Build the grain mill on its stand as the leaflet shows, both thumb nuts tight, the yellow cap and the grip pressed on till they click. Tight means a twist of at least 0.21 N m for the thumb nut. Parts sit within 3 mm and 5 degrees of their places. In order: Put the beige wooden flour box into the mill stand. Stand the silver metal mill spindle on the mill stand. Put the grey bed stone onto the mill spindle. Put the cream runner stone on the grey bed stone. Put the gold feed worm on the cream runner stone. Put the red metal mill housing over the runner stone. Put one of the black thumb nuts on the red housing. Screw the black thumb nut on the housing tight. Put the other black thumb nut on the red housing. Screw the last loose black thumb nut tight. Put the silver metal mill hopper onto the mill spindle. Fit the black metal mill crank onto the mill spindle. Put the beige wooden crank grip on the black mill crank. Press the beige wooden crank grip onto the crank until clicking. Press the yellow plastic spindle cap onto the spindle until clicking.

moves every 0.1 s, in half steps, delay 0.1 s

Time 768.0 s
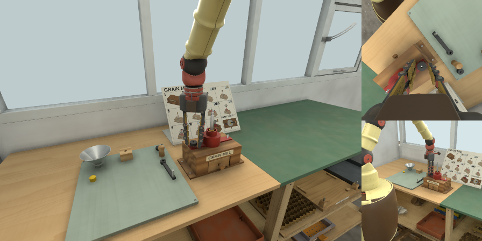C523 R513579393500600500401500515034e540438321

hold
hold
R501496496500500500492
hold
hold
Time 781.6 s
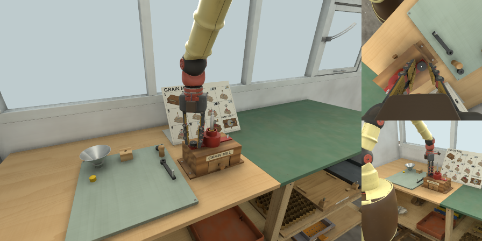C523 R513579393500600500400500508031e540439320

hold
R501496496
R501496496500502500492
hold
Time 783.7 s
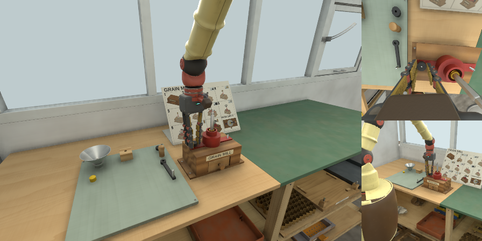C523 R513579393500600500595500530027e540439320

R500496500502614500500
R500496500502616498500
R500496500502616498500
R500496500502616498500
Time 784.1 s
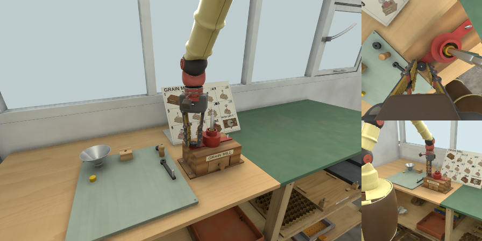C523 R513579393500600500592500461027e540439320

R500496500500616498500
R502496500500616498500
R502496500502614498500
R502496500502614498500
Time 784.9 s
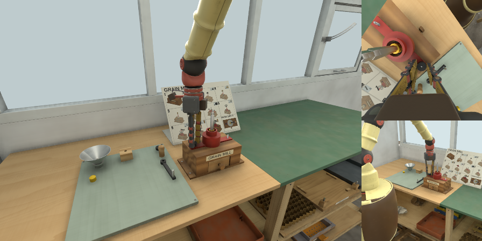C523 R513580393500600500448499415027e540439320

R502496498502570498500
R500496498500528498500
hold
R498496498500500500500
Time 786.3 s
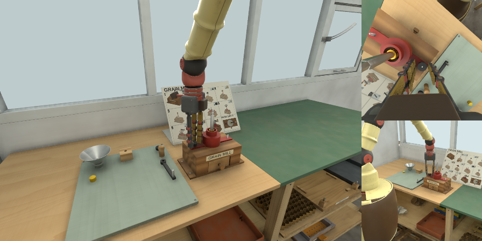C523 R513579393500600500468500405037e540439320

R501496496500376500500
R501496496500376500500
R500496498500374502500
R500496498500376502500
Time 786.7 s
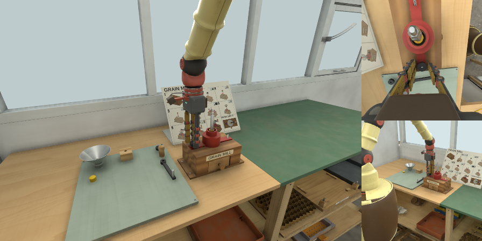C523 R513579393500600500542500409037e540439320

R500496498500376500500
R501496496500376500500
R499496496500376500500
R501496496500376502500
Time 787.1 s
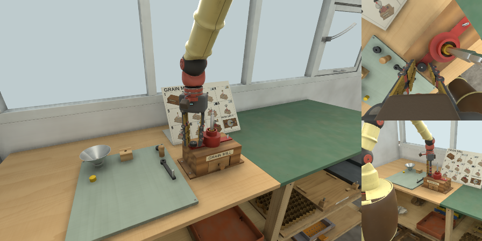C523 R513579393500600500599500485037e540439320

R500498498500376502500
R500498498500376500500
R498496498500376500500
R499496496500376500500
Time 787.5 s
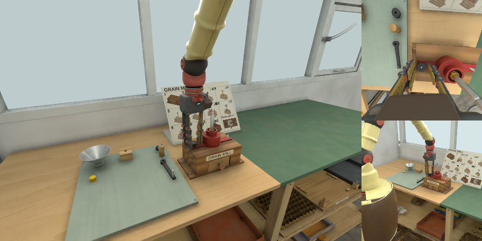C523 R513580393500600500582500557037e540439320

R501496496500376500500
R501496496500376500500
R500496498500376502500
R500496498500376502500
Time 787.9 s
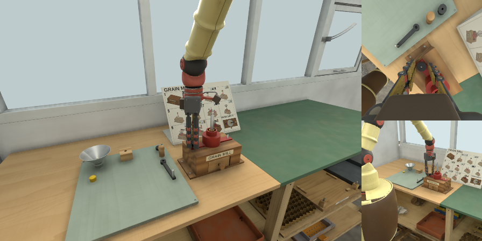C523 R513580393500600500509500600037e540439320

R500498498500376500500
R498496498500374500500
R499496496500374500463
R501496496500376502500
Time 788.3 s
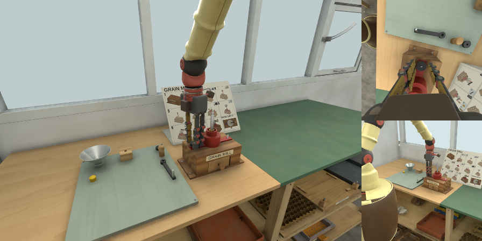C523 R513580393500600500422500563037e540439320

R501496496500384502500
R500496498500424502500
hold
hold
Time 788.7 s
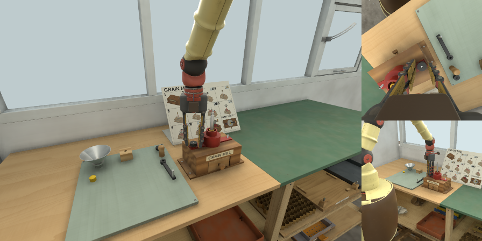C523 R513580393500600500400500502031e540439320

hold
hold
hold
hold
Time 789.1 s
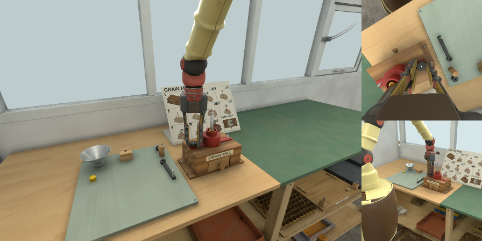C523 R513580393500600500400500502027e540439320

R501496496
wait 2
R503496496500542498500
R503496496500584498500
R503496496500608498500
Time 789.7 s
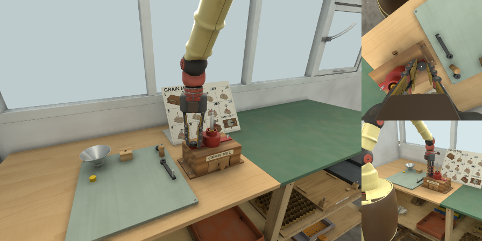C523 R513580393499600500402499520027e540439320

R501496496500610498500
R501496496500610498500
R501496496500608498500
R501496496500608498500
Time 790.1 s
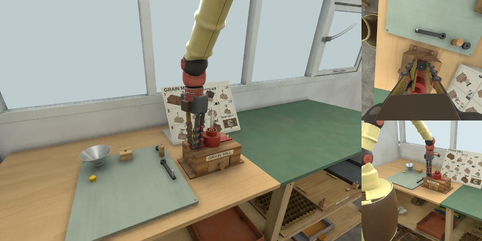C523 R513580393499600500451499587027e540439320

R501496496500610498500
R498496498500610498500
R498496498500610500500
R498496498500610500500
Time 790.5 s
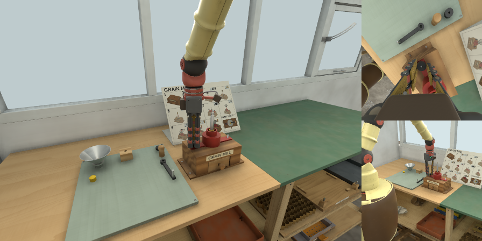C523 R513580393500600500525500597027e540439320

R500496498500610500500
R500496500500610500500
R500496500502610498500
R500496500502610498500
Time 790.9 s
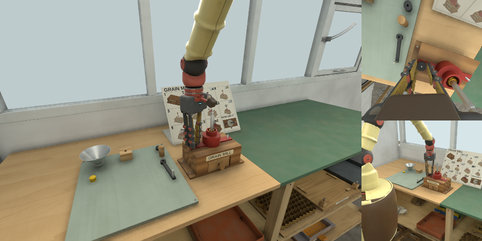C523 R513580393500600499585500552027e540439320

R500496500502610498500
R500496500502610498500
R500496500502606498500
R502496500502592498500
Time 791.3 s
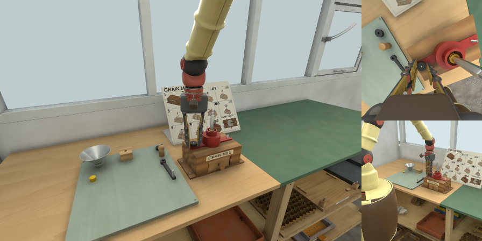C523 R513580393500600500599500487027e540439320

R502494500502576498500
R502494500500568498500
R502494500500566498500
R502494500500566498500
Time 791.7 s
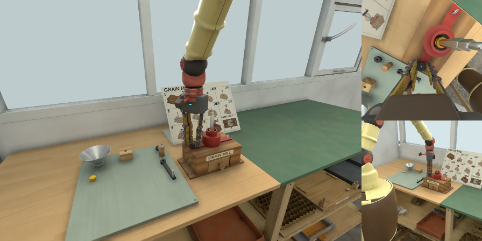C523 R513580393499600500575500434027e540439320

R502494500500566498500
R504494501500566498500
R504494501500564498500
R504494501500550498500
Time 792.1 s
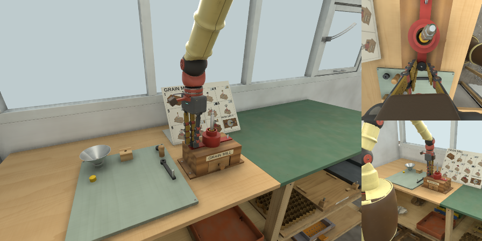C523 R513580393499600499538500408027e540439320

R504494499502534498500
R501496496500486500500
hold
hold
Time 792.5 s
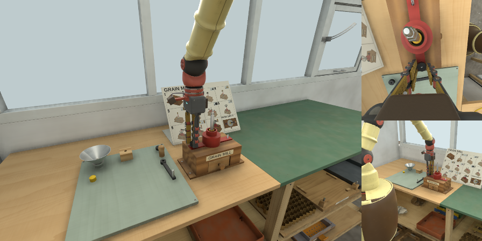C523 R513580393499600500536500407027e540439320

hold
hold
R498496498500514500500
R498496498500530500500
R498496498500540500500
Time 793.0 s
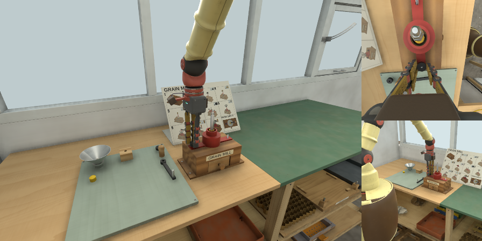C523 R513580393499600500534500406027e540439320

R500496498500542500500
R501496496500542500500
R501496496500540500500
R501496496500526500500
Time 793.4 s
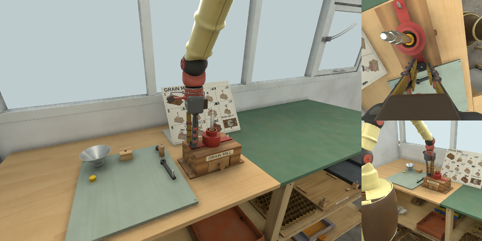C523 R513580393499600499504499400027e540439320

hold
hold
R501496496500502500510
hold
hold
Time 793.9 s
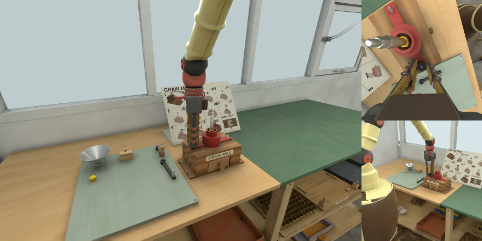C523 R513580393499600499496499400027e540439320

hold
hold
hold
hold
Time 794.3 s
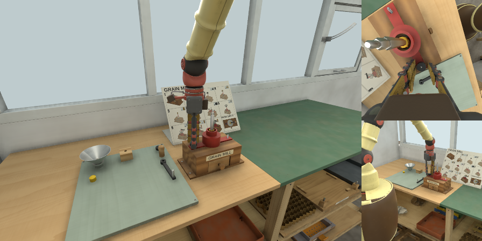C523 R513580393499600499495499400037e540439320

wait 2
R500476498500500500511
R496456501500498500500
R478452516502482500500
R458470526500464498500
